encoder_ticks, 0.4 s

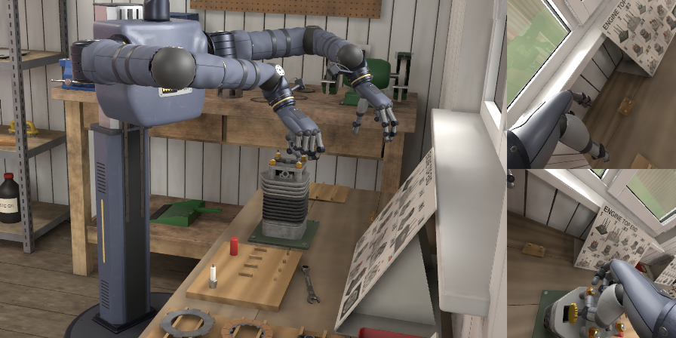R joints 95 9 -99 100 56 -84 96, 522 61 176, 1 0 -100, 100 -1 1, 12, tips 17 28 108, 17 66 108, 6 44 71, -10 40 65, -22 39 57. L joints 104 70 -105 109 70 -59 44, 555 330 208, -1 0 -100, -100 4 1, 94, tips 15 8 124, 24 -101 125, 6 -101 125, -10 -41 66, -21 -39 60. Torso joints 645. Base. Camera 1397 -1181 608, -61 74 -29, 76 65 4
3127,2155,925,3190,2680,1096,3143,12,17,28,108,17,66,108,6,44,71,-10,40,65,-22,39,57,3231,2845,859,3293,2841,1382,2547,94,15,8,124,24,-101,125,6,-101,125,-10,-41,66,-21,-39,60,645,0,0,2048

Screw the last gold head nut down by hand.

3127,2154,926,3189,2680,1096,3143,10,18,29,107,18,65,108,6,44,73,-10,40,65,-21,39,59,3230,2846,859,3293,2841,1382,2546,94,15,7,124,24,-101,125,6,-101,125,-10,-41,66,-21,-39,59,645,0,0,2048
